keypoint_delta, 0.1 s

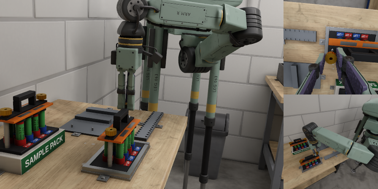R -25 231 808, 0 100 0, -18 0 -98, 24. Base. Camera 1165, 1 25 97, 100 -6 0

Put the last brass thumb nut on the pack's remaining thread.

R507508495498500493502500507 B500500500
